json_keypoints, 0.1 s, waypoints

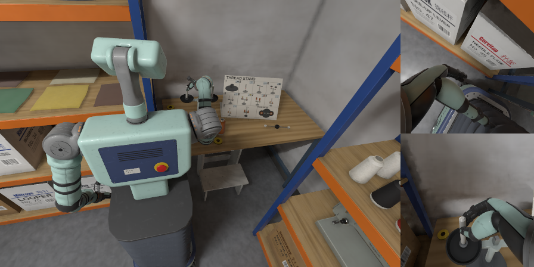R 568 -253 1016, 34 61 -71, 88 -48 0, 5, tips 10 33 103, 20 50 105, 8 51 106. L 195 262 505, 6 -90 -43, -42 -42 81, 81, tips 13 10 103, 18 -89 104, 3 -89 105. Base. Camera -460 -79 1657, 69 -19 -70, -21 -98 6
{"right": {"points": [527.1, -326.5, 1101.6, 556.8, -246.9, 1015.9, 578.5, -258.8, 1015.9], "thumb": [9.9, 33.2, 102.9], "index": [20.3, 50.2, 105.0], "middle": [8.2, 50.9, 105.9]}, "left": {"points": [187.3, 369.7, 556.7, 174.0, 240.8, 545.5, 216.1, 282.7, 464.3], "thumb": [12.8, 10.3, 103.3], "index": [17.8, -89.0, 104.3], "middle": [3.4, -89.5, 105.3]}, "base": [0.0, 0.0, 0.000]}

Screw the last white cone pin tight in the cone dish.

{"right": {"points": [516.9, -318.5, 1101.3, 560.4, -246.0, 1015.5, 576.3, -258.2, 1015.6], "thumb": [18.2, 52.0, 94.0], "index": [18.2, 38.6, 100.2], "middle": [4.6, 35.3, 97.8]}, "left": {"points": [186.9, 369.4, 556.9, 173.8, 240.4, 545.6, 216.1, 282.4, 464.6]}, "base": [0.1, -0.1, -0.001]}
